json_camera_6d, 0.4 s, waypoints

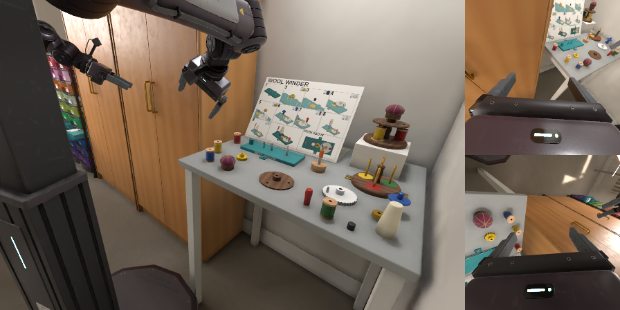R -104 -160 661, -42 42 81, -74 -67 -4, 110. L -406 -268 863, 82 40 41, 30 32 -90, 110. Base. Camera 347, 5 -91 -40
{"right": {"position": [-0.104, -0.160, 0.661], "rotation": [-0.520, 0.618, -0.589, -0.743, -0.668, -0.044], "gripper": 0.110}, "left": {"position": [-0.406, -0.268, 0.863], "rotation": [0.490, -0.859, -0.146, 0.298, 0.323, -0.898], "gripper": 0.110}, "base": [0.000, 0.000, 0.000]}

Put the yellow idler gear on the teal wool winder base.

{"right": {"position": [-0.104, -0.160, 0.662], "rotation": [0.237, 0.909, -0.342, -0.875, 0.047, -0.482], "gripper": 0.110}, "left": {"position": [-0.405, -0.268, 0.863], "rotation": [0.491, -0.859, -0.147, 0.298, 0.325, -0.897], "gripper": 0.110}, "base": [0.000, 0.000, 0.000]}
